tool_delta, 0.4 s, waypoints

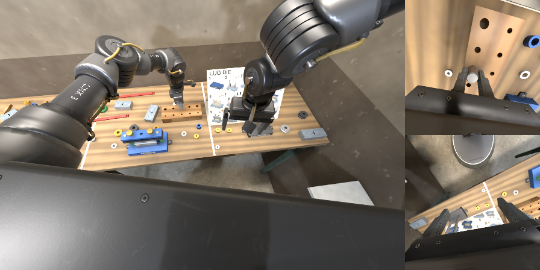R 133 399 245, 0 100 0, -99 0 12, 110. L -128 632 547, 0 100 0, 12 0 -99, 24. Base. Camera 697, 0 88 48, 100 0 0

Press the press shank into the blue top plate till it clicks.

R500500500 L487510459500500500476 B500500500
